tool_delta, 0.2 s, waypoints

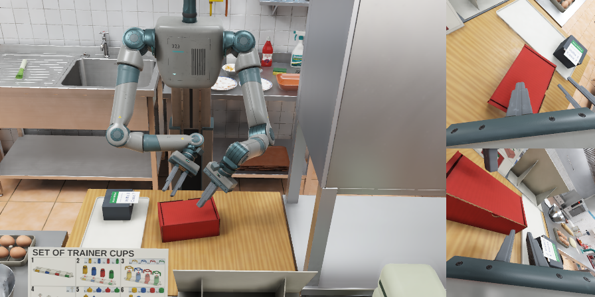R -187 1168 1538, -39 44 -81, -79 -60 6, 30. L -50 1132 1416, -52 85 -11, -71 -35 61, 0. Base. Camera 1264, 2 53 85, 100 -3 0

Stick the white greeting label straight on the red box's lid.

R488519511485488486500 L502497498503493521501 B500500500
